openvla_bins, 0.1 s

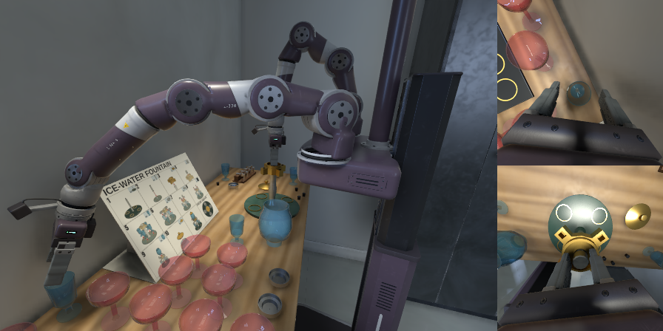R 112 -19 990, -1 95 30, 3 -30 95, 36. L -428 225 494, -35 94 3, -61 -25 75, 74. Base. Camera 507, 1 -95 -30

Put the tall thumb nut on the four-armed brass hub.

128 128 128 128 128 128 97 128 128 128 128 128 128 202 128 128 128
